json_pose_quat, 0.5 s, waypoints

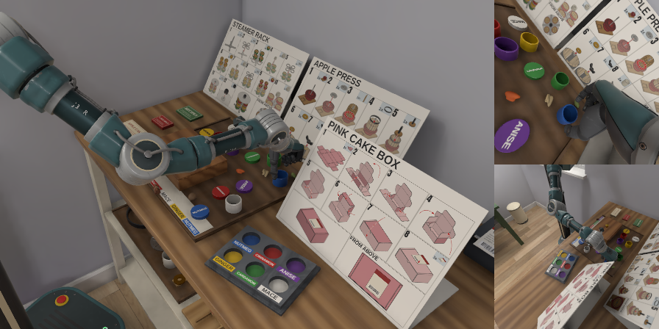R 534 -547 61, 0 0 -100, 100 0 0, 35, tips 15 12 124, 15 81 125, 6 43 74, -9 40 66, -21 40 60. Base. Camera -353 -976 812, 68 42 -60, 53 -85 1
{"arm": {"position": [0.534, -0.547, 0.061], "rotation": [0.000, -0.706, -0.709, 0.003], "gripper": 0.035, "thumb": [0.015, 0.012, 0.124], "index": [0.015, 0.081, 0.125], "middle": [0.006, 0.043, 0.074], "ring": [-0.009, 0.040, 0.066], "little": [-0.021, 0.040, 0.060]}, "base": [0.000, 0.000, 0.000]}

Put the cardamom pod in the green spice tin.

{"arm": {"position": [0.533, -0.547, 0.040], "rotation": [-0.001, -0.706, -0.708, 0.004], "middle": [0.006, 0.044, 0.075], "little": [-0.021, 0.040, 0.059]}}
